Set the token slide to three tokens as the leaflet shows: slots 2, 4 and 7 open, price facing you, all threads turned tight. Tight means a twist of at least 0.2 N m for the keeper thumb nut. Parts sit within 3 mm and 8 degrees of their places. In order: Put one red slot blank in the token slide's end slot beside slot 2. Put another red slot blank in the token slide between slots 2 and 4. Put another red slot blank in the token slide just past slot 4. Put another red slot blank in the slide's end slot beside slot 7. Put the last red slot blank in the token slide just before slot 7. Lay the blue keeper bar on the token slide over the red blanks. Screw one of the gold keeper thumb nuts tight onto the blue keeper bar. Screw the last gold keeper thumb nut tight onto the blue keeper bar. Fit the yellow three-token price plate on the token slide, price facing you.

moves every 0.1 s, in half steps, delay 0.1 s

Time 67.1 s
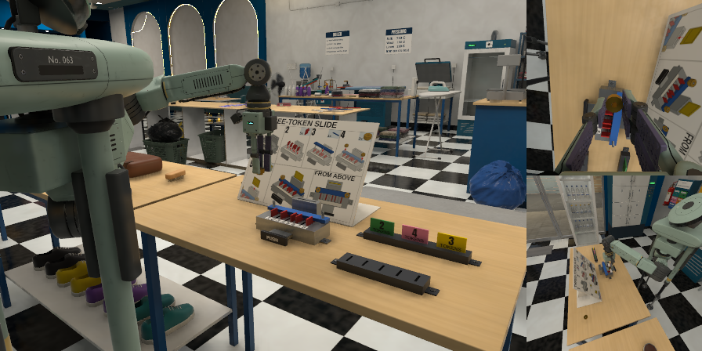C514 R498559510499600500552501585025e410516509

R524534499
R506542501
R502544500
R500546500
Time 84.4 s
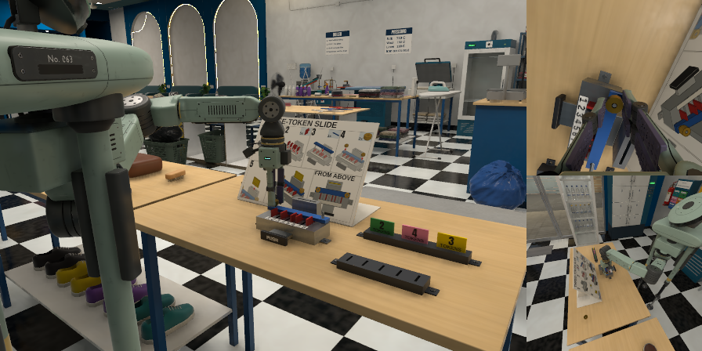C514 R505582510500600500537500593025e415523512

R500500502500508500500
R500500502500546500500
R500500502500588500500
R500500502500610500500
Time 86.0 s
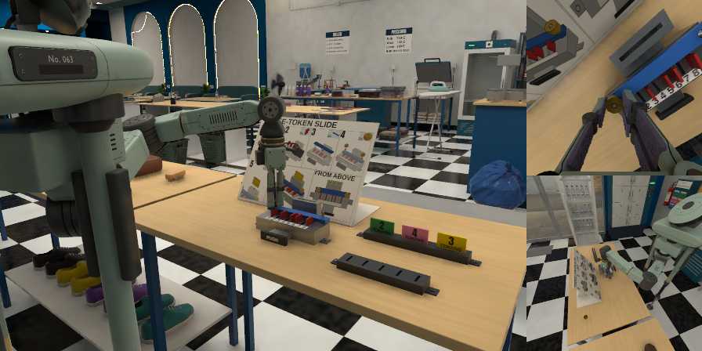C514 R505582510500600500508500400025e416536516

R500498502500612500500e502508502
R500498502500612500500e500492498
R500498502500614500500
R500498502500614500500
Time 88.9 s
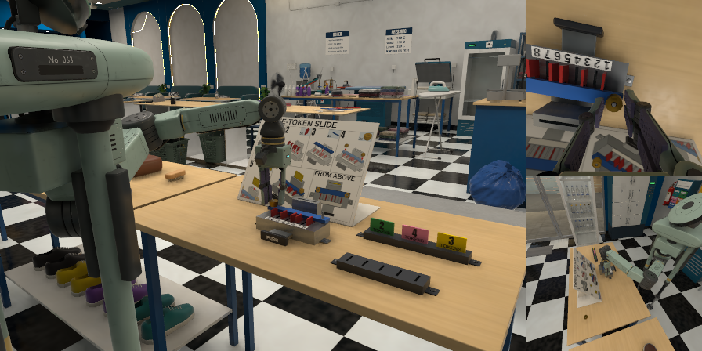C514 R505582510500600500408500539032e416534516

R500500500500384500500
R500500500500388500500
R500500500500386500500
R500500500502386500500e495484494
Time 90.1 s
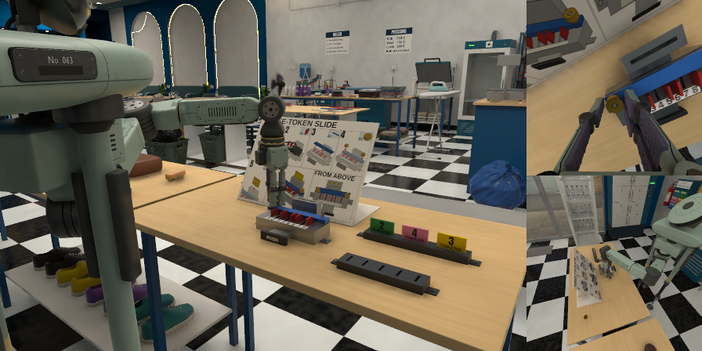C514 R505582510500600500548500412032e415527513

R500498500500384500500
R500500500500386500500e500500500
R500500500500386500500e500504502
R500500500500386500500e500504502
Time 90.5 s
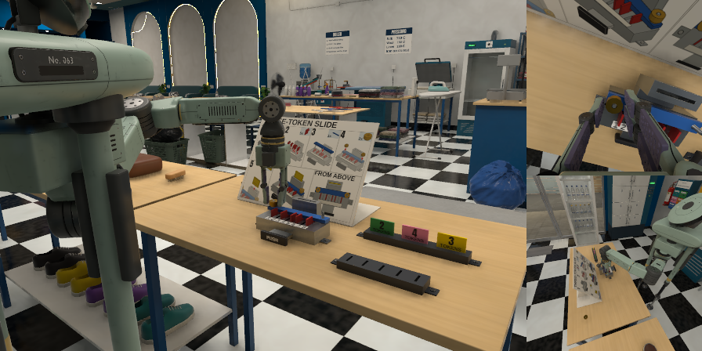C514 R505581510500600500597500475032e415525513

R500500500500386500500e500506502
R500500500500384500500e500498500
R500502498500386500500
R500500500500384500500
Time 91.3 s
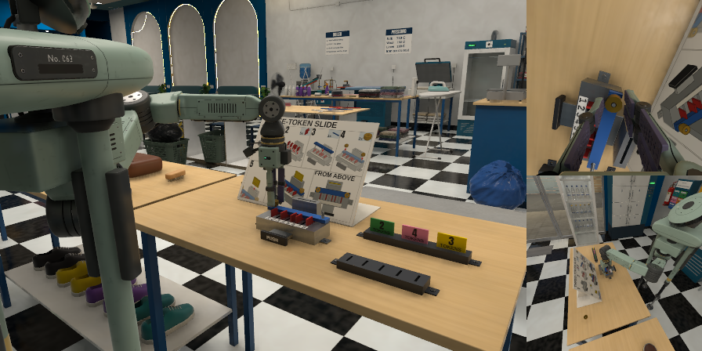C514 R505581510500600500539500592032e415520511

R500500500500502500468
hold
hold
R500500502
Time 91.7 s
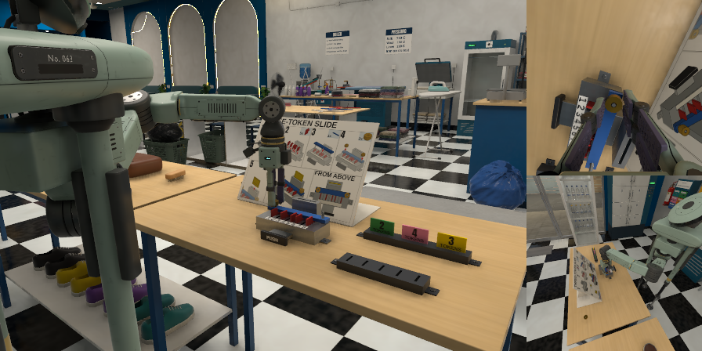C514 R505582510500600500537500593026e415520511

hold
hold
hold
hold
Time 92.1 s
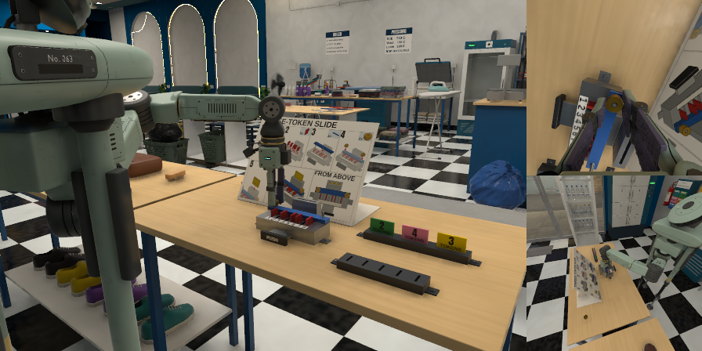C514 R505582510500600500537500593025e415521511

R500500502500522500500
R500500502500562500500e501526510
R500500502500592500500
R500500502500600500500
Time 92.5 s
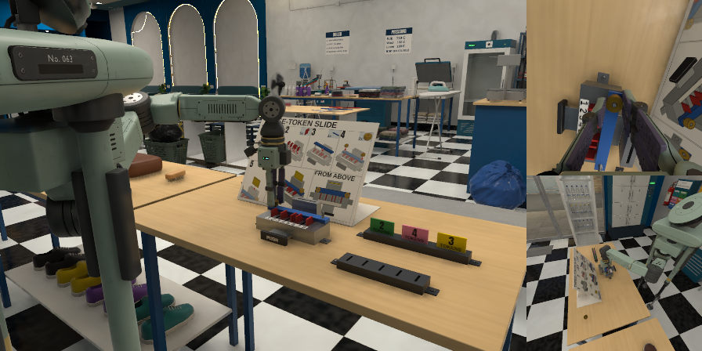C514 R505582510500600500555500584025e415523512

R500500502500604500500
R500500502500606500500
R500500502500604500500
R500500502500602500500
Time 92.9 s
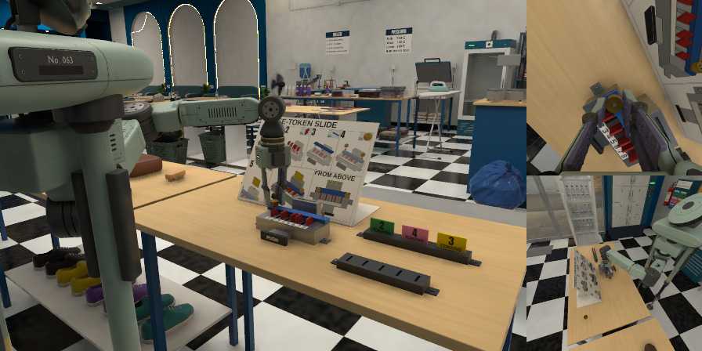C514 R505582510500600500597500526025e415529514

R500500502500602500500
R500500502500604500500e507532509
R500500502500606500500
R500500502500604500500
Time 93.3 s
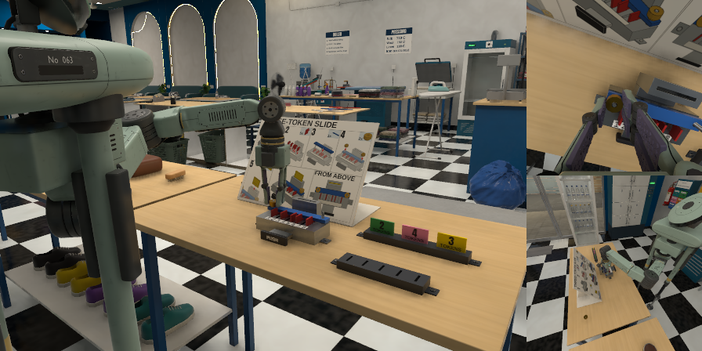C514 R505582510500600500593500463025e416534516

R500500502500604500500e502500500
R500500500500608500500e500492498
R498500500500606500500
R500500502500604500500
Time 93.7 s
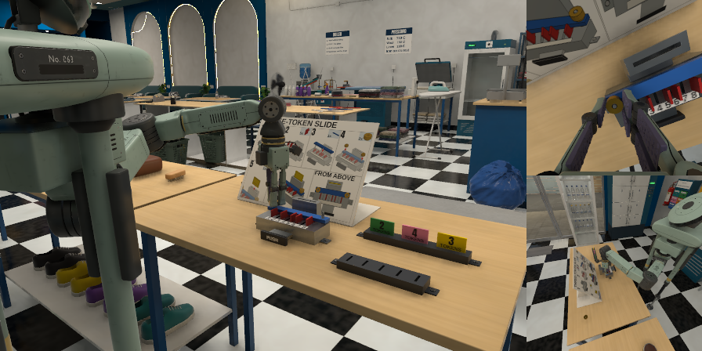C514 R505582510500600500535500406025e416536516

R500500502500606502500e500492498
R500500500500606500500
R500500502500582500500
R500500502500544500500
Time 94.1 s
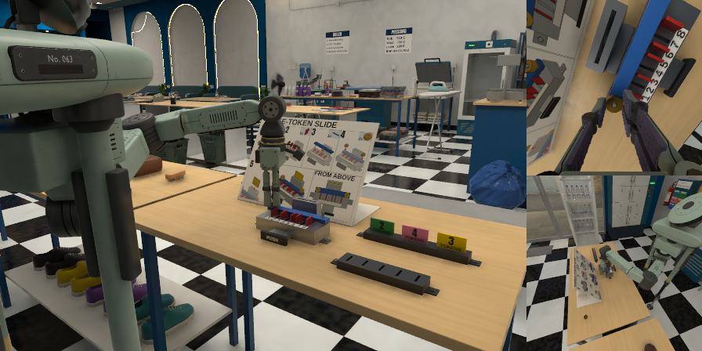C514 R505582510500600500463500407026e416536516

hold
hold
R500500500500502500510
hold
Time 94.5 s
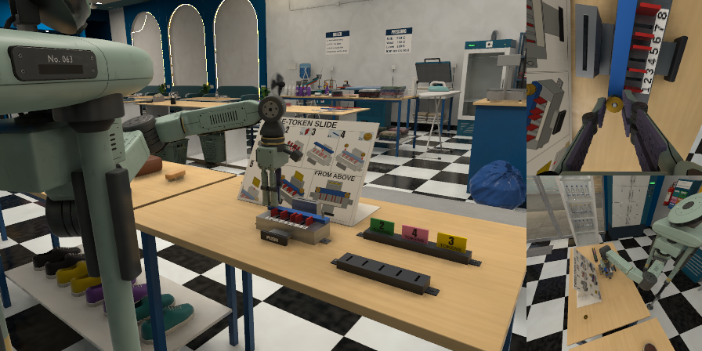C514 R505582510500600500446500416025e417537517

hold
hold
hold
hold
R500488500
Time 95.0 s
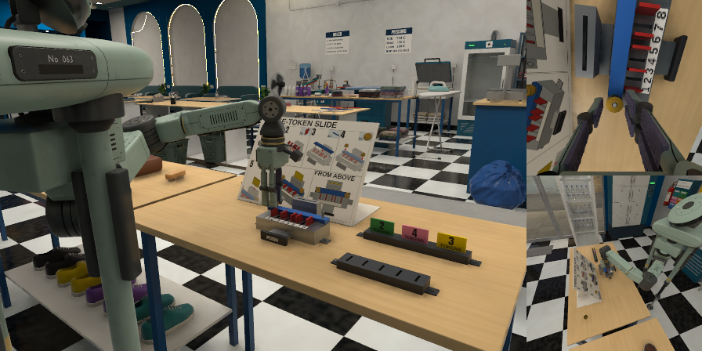C514 R505582510500600500446500416035e417537517

R498472502500498500500
R491456507500496500500
R481452512500490500500
R468464521500478500500
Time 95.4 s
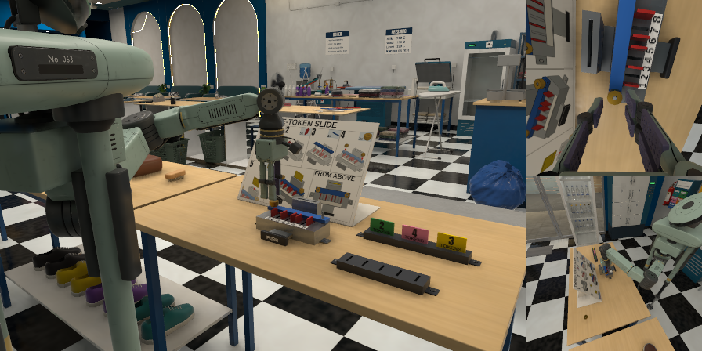C514 R504577510500600500447500415035e416535516

R459480529500468500503
R451494533500464500500
R447498536500464500500
R445500536500464500500
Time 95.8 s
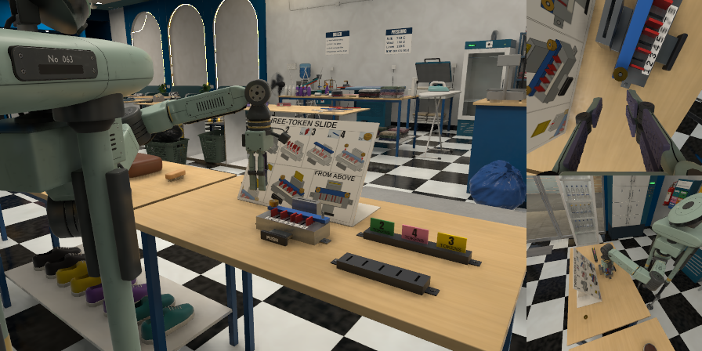C514 R495571517500600500468500405038e408532515

R446500538500462500500
R446500538500462502500
R445500536500462502500
R445500536500464500500
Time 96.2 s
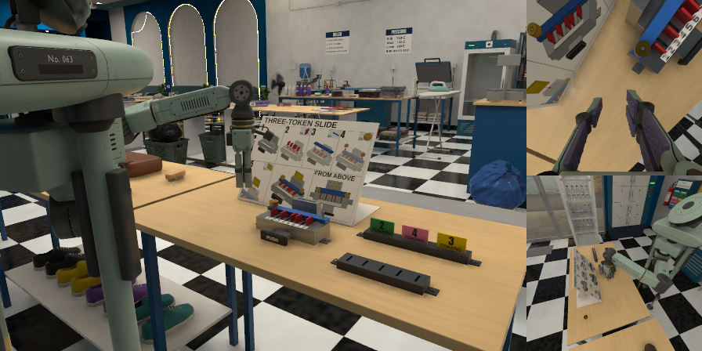C514 R483571525500600500494500400038e397531513

R445500536500464500503
R446500538500462500500
R446500538500462500500
R445500536500462500500
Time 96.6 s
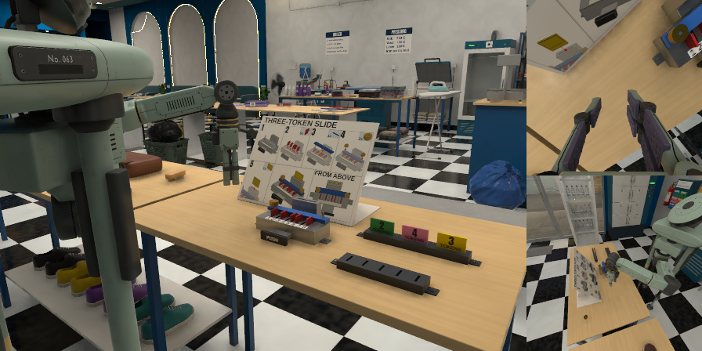C514 R472571532500600500521500402041e388530511

R445500536500462502500
R447500536500464502500
R446500538500464500500
R446500538500464500500
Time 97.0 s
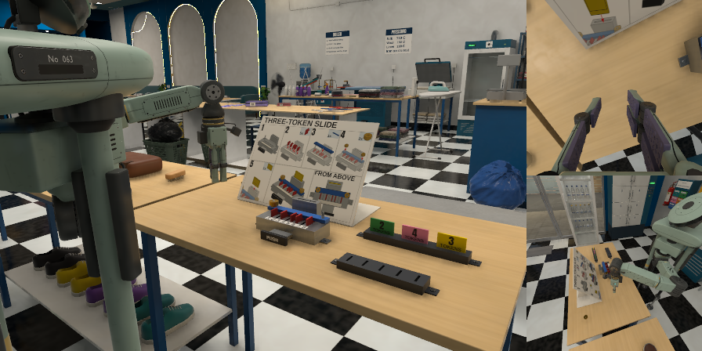C514 R461571540500600500547500412041e380530508

R445500536500462500503
R447500536500462502500
R445500536500464502500
R457498529500470500500
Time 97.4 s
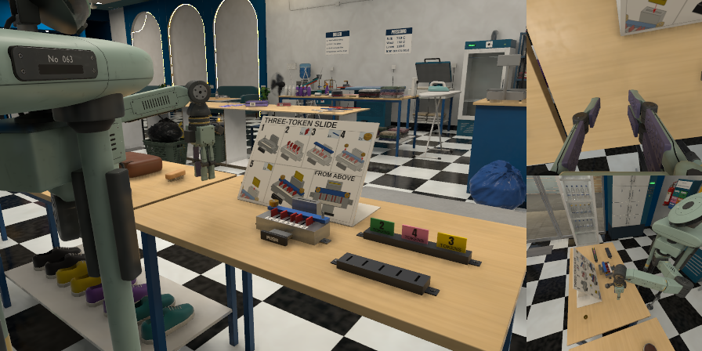C514 R450571547500600500569500427044e373529504

R468500521502478500500
R485500512
R494500505500496502500
hold
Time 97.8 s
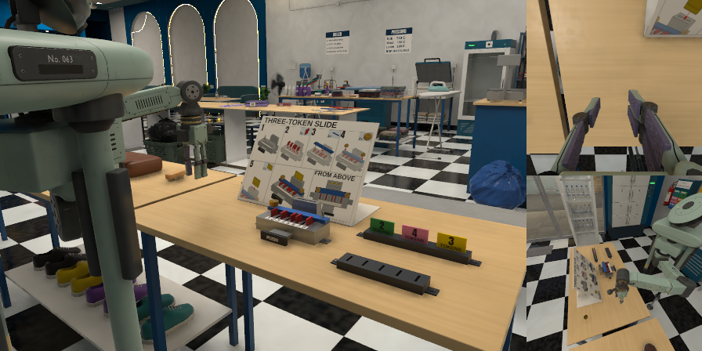C514 R444571551500600500577500437044e370529502

R500500500500500500500
hold
B509499500
B524496500
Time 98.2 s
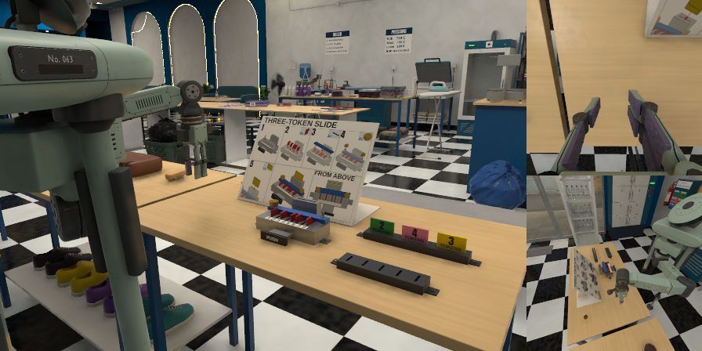C514 R444571551500600500578500437044e370528503

B539494500
B543493500
B535494500
B518497500
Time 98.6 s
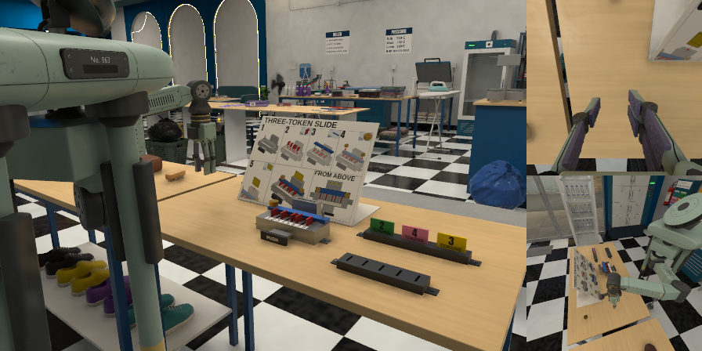C514 R450572566500600500578500437044e375528515

hold
hold
hold
hold
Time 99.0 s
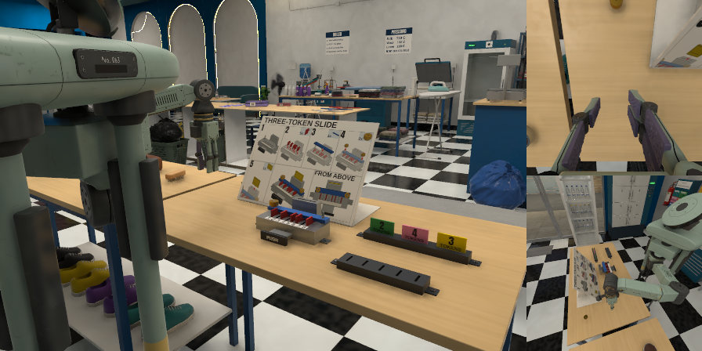C514 R451571568500600500578500437044e377528519

hold
hold
R509502509
R521504524
R537506544500498500500
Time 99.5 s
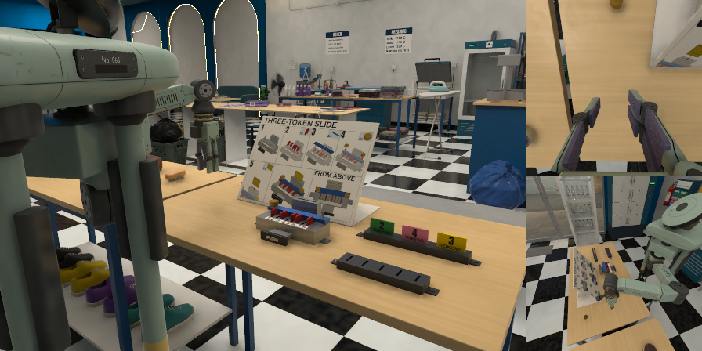C514 R451571568500600500578500437044e378529519

R553506563
R564508576500498500500
R571510583
R569510583502498500500
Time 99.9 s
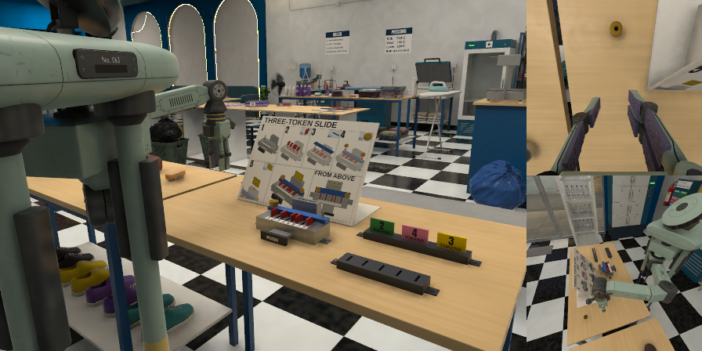C514 R460572578500600499578500438044e392530526

R569512583
R562520576504496500500
R553532563
R537546544
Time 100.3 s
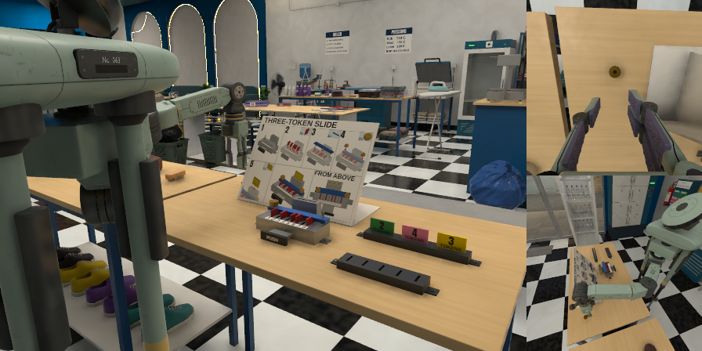C514 R475575597500600499579499439044e416533532

R521554524
R507552511
R502538504
R500520502
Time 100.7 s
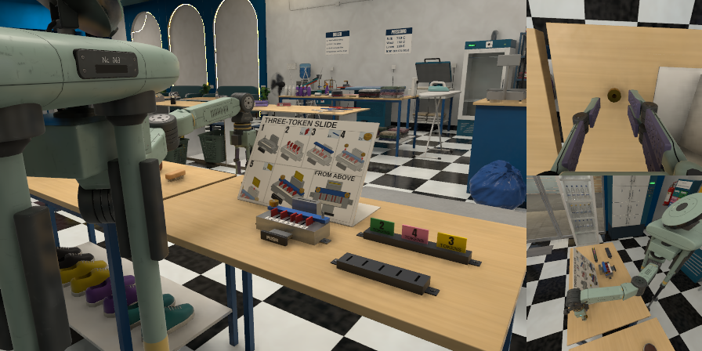C514 R481586603500600500580500440044e425538533

hold
R500500500
hold
R500502500500498500495
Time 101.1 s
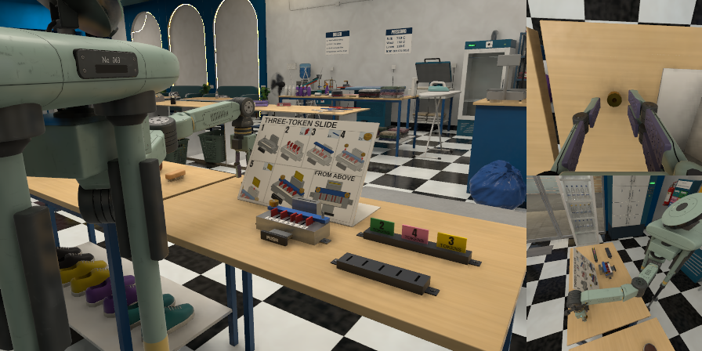C514 R481588603500600500580500440044e424540533

R498512500500490500500
R498522498500482500491
R498528496500476500500
R500526496500478500500
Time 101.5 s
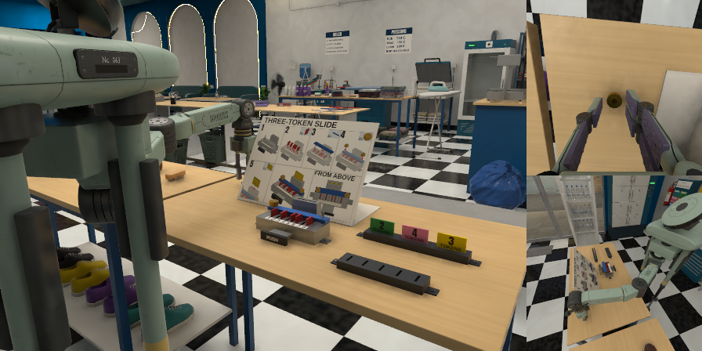C514 R480590603500600500584500445034e423540534

R500518498500486500500
hold
hold
R500498500500500500465
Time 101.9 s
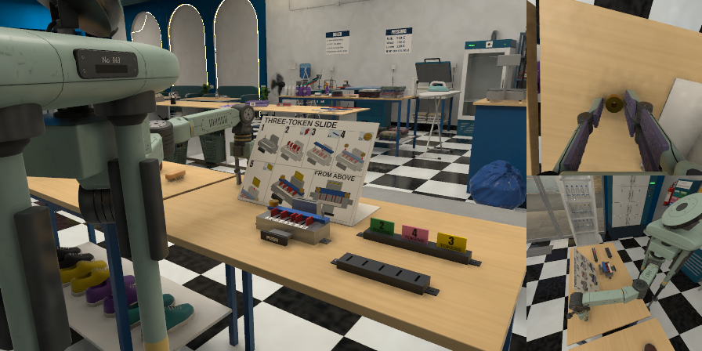C514 R480594602500600500589500455035e422542534

hold
hold
hold
hold
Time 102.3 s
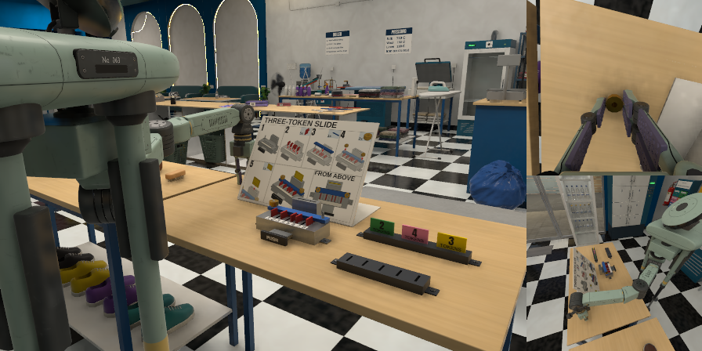C514 R480594602500600500589500455027e422542534

hold
hold
hold
hold
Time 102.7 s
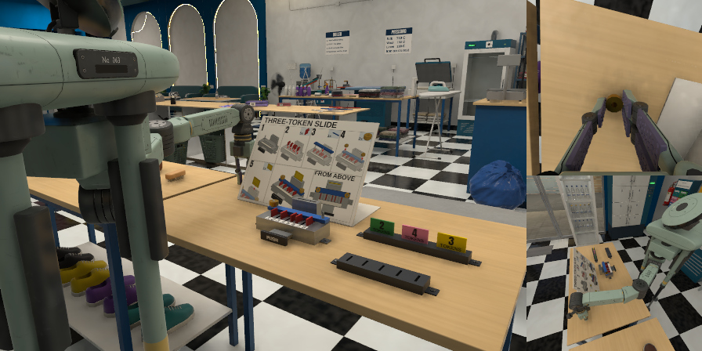C514 R480594602500600500589500455025e422542534

hold
R500486500
R500468500
R502442500
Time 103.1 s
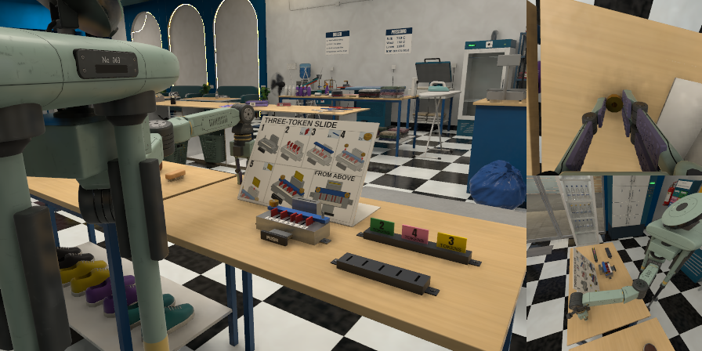C514 R480593602500600500589500455025e422542534

R500422498
R493416489
R481426476500496500500
R461452452500492500500
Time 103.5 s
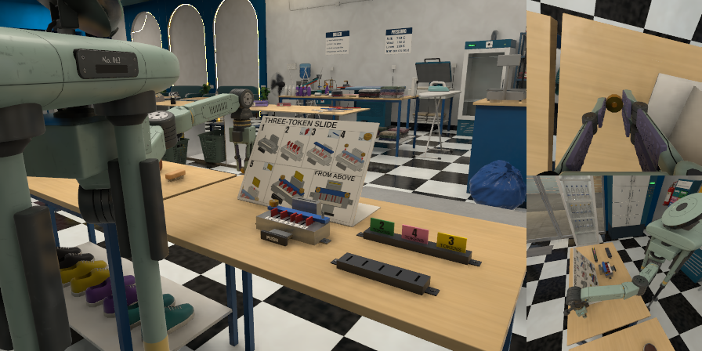C514 R480579601500600500589500455025e424535532

R444476429498490500500
R433492417498488500500
R432498409496486500500
R436500404496486500500
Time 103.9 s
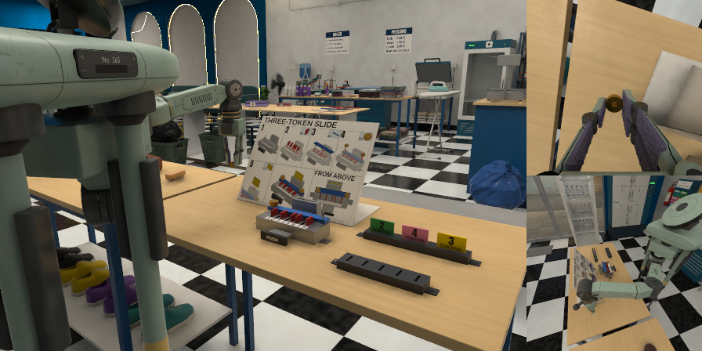C514 R470572589500600501592501461025e404529529

R441502402496484500500
R459500396498484500500
R481500393498482500500e438492466
R511500390496476500500
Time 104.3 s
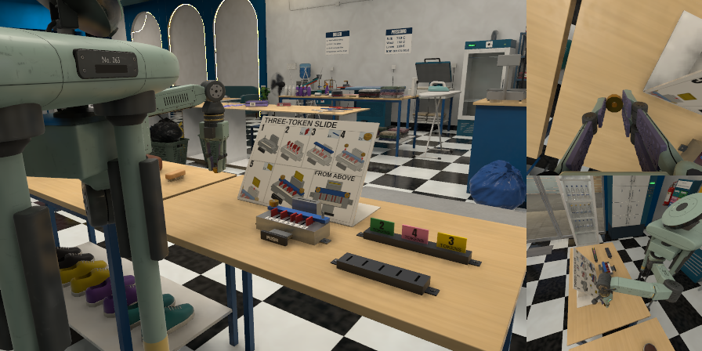C514 R458572569500600501596501471025e383526521

R533500394496470498500
R558500405498470500500
R573500414498472500500e538490516
R584500421498474498500e556506530
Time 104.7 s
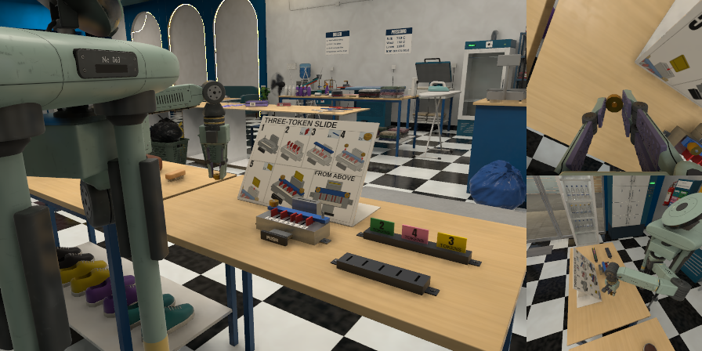C514 R464572547500600501599501490025e379522517

R587502424498476498500e561504530
R589502424498476500500e570508533
R587500426500476500500e577502528
R587500426500476498500e581496522
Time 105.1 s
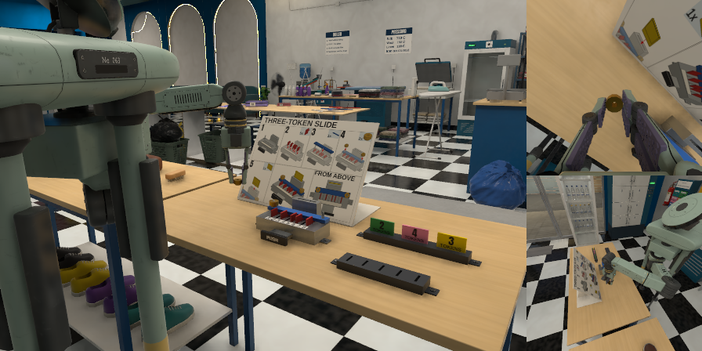C514 R481572531499600500600501508025e392522523

R587498426500476498500e591506523
R587498424500476498500e592506518
R587500426500474500500e595496508
R587500426500474500500e599504506
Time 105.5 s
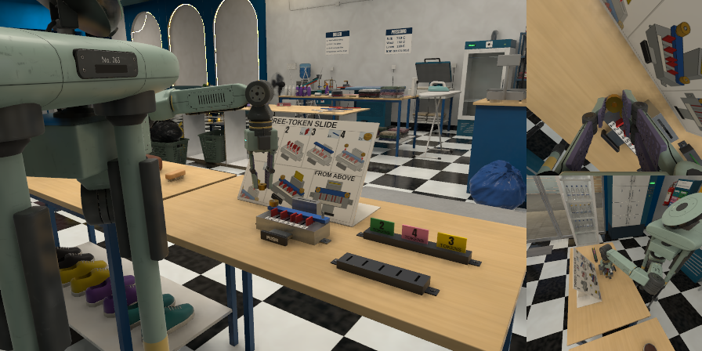C514 R499572516500600500597500525025e411523528

R587500426500476498500e601506501
R585502427500476498500e597494490
R583500429500476498500
R583498429500476498500
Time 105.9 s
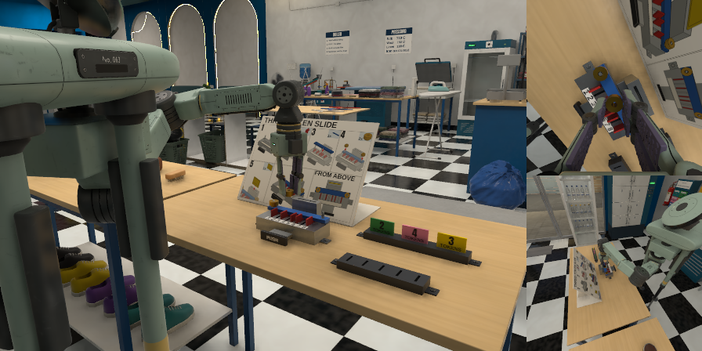C514 R517572500499600500591501542025e432522527

R578500435500478498500
R559504450500484498500
R537508468500490498500e545516491
R518514484500494498500e527532505
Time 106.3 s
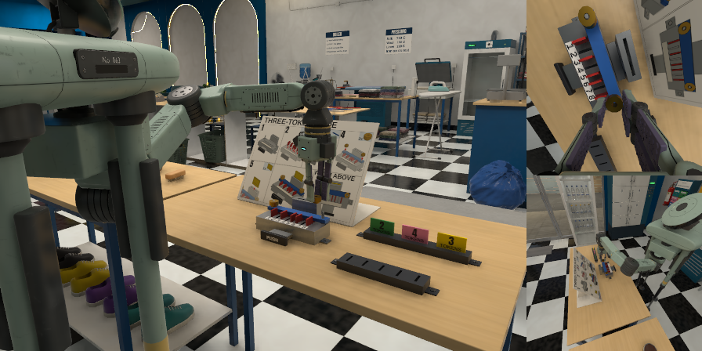C514 R533573487499600500583500555025e449518521

R509522493e515532508
Re507520505
R500506500
hold
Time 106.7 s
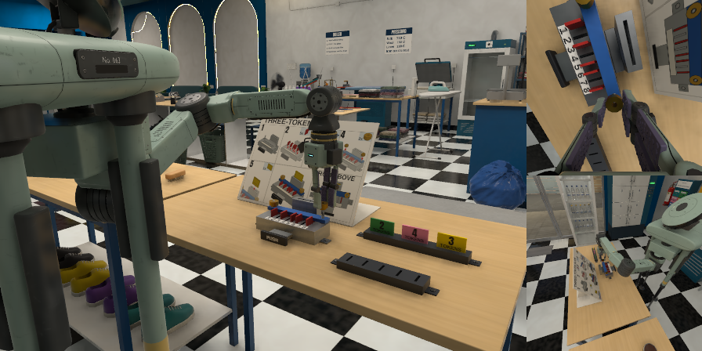C514 R535576485500600500582500557025e453524522

hold
R500504500500494500500
R502510502500488500500
R502514502500486500500
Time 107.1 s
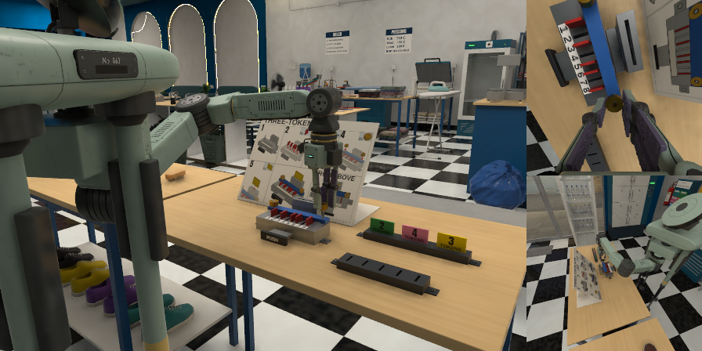C514 R535577485500600500580500560025e453524522

R500516500500486500500
R500518500500482500500
R500518500500482500500
R500512500
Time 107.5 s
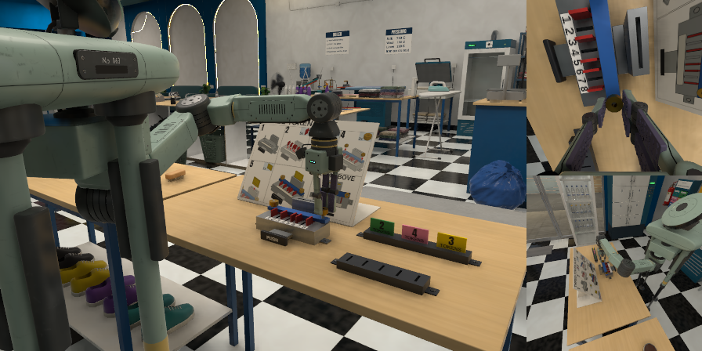C514 R535580485500600500573500569025e453525522

R500504500500496500500
hold
hold
R500502502500546500500
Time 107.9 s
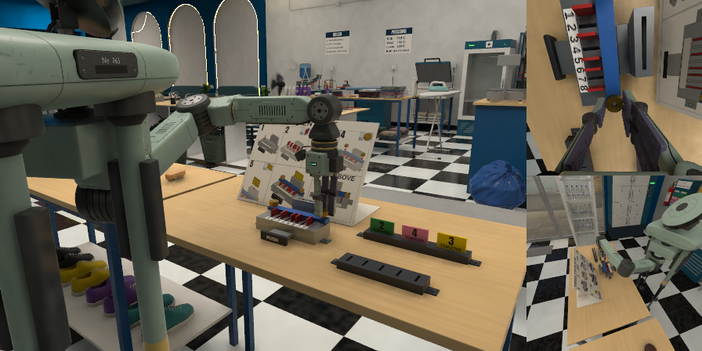C514 R535581485500600500571500571025e453525522

R500502502500592500500
R500502502500614500500
R500502502500616500500
R500502502500616500500e509536509
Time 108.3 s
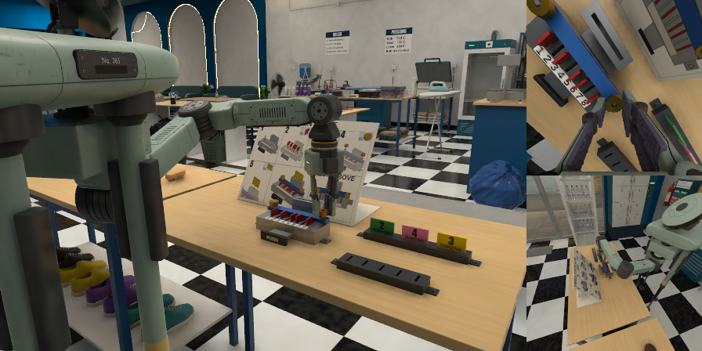C514 R535581485500600500598500518025e454529523

R502502502500618500500
R502502502500618500500
R502502502500614500500
R502502502500614500500e500502500
